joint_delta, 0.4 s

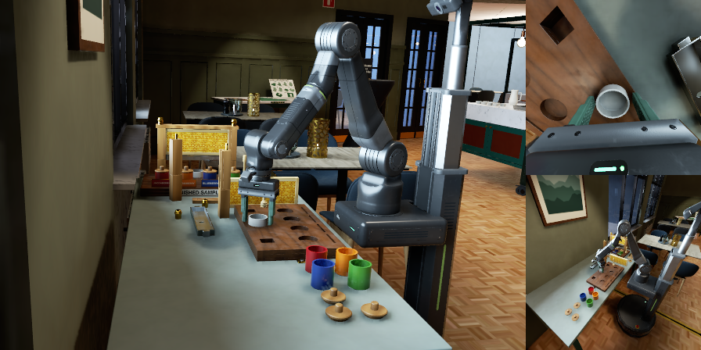R joints -25 41 96 0 44 -34, 501 130 47, 0 0 -100, 85 -52 0, 69. Torso joints 448. Base. Camera 820 1559 503, -22 -95 -22, -98 21 4

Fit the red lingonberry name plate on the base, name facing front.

R506453495500552489500 B500500500
